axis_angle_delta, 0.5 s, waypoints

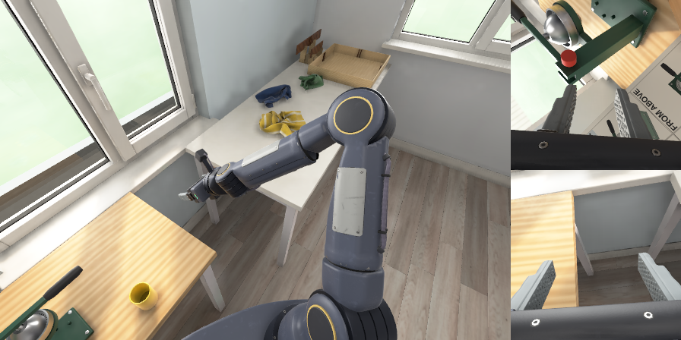R 549 -13 214, 62 44 -65, 55 -84 -4, 88. L 142 527 218, 84 -6 -54, -41 57 -71, 40. Base. Camera 46 -27 801, 63 -24 -74, -36 -93 0

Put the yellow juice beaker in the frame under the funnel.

right position: -8.8 8.5 -1.3; rotation: 0.25 -0.25 0.93 17.1
left position: -0.4 0.3 -0.1; rotation: 0.53 -0.78 0.34 0.4
base: 0.0 0.0 0.0
